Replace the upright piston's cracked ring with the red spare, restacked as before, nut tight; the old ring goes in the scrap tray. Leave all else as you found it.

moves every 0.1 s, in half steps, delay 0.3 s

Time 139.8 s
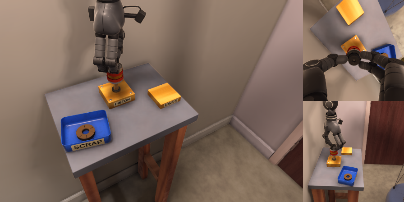C545 R479586375500600500495500400029t500473658i515525660m485525660e583460377

R500496497499398501500
R501496496499400501500e487474465
R500496497500398500500
R498496496500396500500
R500496497499396501500
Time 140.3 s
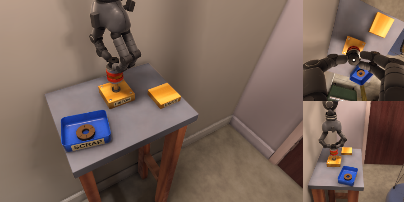C545 R478586374500600500580500441029t500473658i515525660m485525660e580450368

R503498497499402501500
R501498499500406500500e490494485
R501498496500406500500e493504499
R500498497499406501500e497506506
R500498497499408501500e499506504
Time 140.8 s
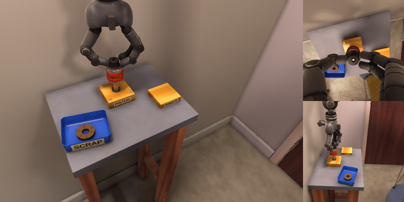C545 R478586374500600500594500533029t500473658i515525660m485525660e577442357

R501496496500408500500e497508503
R501496496500408500500e496508504
R501496496500406500500e496506504
R503498497500414500500t500505500i500495500m500495500e494506503
R501498499500440500500e494508503
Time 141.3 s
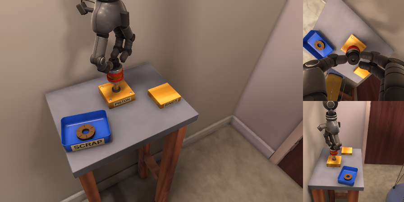C545 R479586374500600500532500595029t500473658i515525660m485525660e577442356

R500498497500466500500i500495500
R500498497500484500500t500498500i500495500m500495500
Ri500499500m500495500
Rm500495500
Rt500503499i500499500m500500499
